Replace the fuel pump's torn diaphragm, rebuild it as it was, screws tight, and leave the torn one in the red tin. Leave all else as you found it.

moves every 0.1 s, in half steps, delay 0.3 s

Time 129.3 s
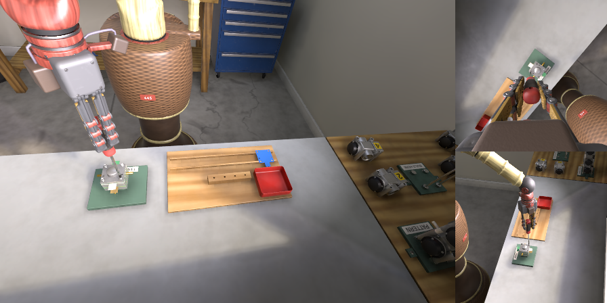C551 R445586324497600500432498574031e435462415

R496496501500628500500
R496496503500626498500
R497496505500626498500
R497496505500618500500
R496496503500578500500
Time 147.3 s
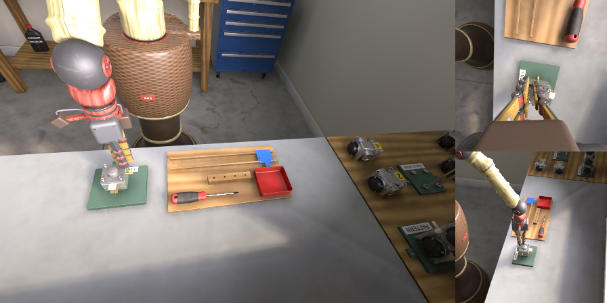C551 R444624336500600500538500407008e435474403

R496486503
R498472502
R498448502
R505434503500498500500
R533440504500494500500
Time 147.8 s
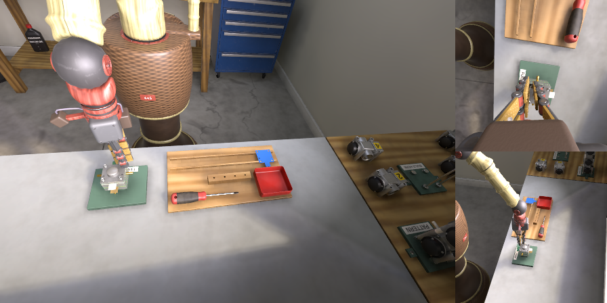C551 R444624336500600500538500407008e436473403

R570460507500488500500
R605484509500484500500
R624498512500480500500
R631506515502478500500
R631506515502478498500
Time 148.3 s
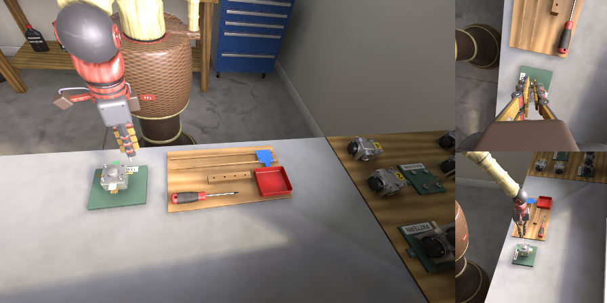C551 R450611337500600500542500409008e438467410

R629504515500480498500
R629504515500480498500
R629504515500478498500
R631506515500478498500
R629506515500478498500
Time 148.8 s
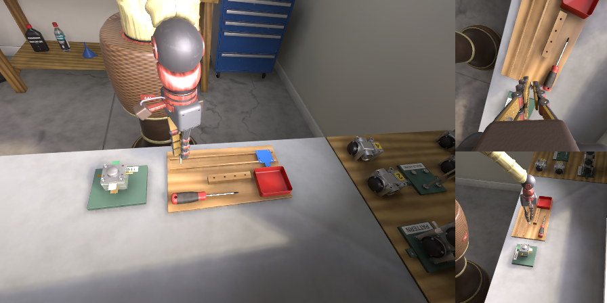C551 R487613340499600500559501419008e454470410

R628506513499480496500
R616512513499482496500
R600524512500484498500
R567540510500488498500
R538550505
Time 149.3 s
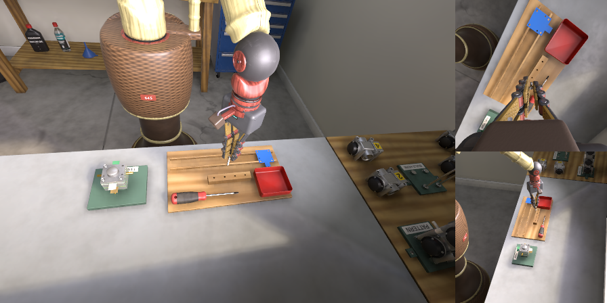C551 R520615343499600500573500431008e471477410

R511548502
R500534500500498498500
R496516501
R496502503500500498500
hold
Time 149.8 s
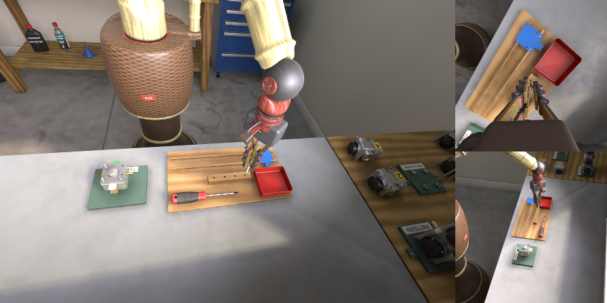C551 R533626345499600500577500436008e482487407

hold
R496500503
R496504503
R497504505
R498502502
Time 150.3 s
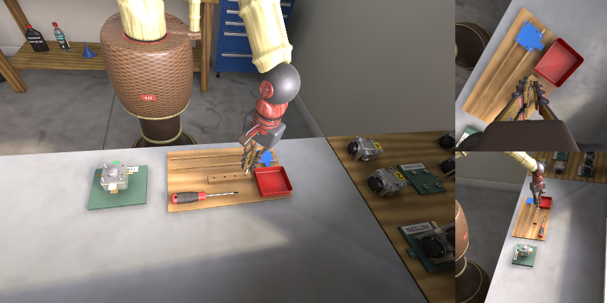C551 R533628345500600500577500437008e482488406

R498500502
R496500503
R496502503
R498504502
hold
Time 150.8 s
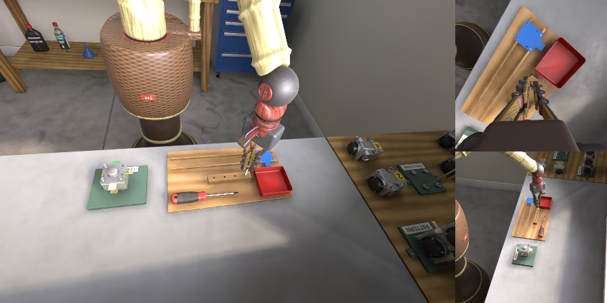C551 R533629345500600500577500437008e483489406

hold
hold
R496502503
R496510503
R496516503
R498514500500500500510
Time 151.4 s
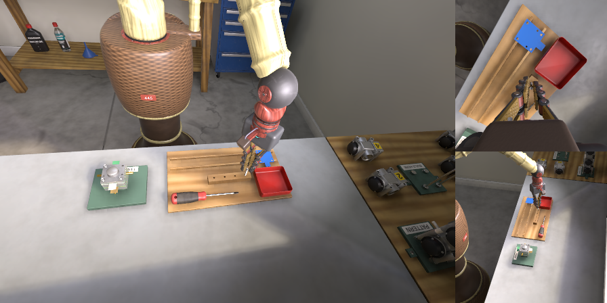C551 R533630345500600500577500437008e483489406

R498506500
hold
hold
hold
hold
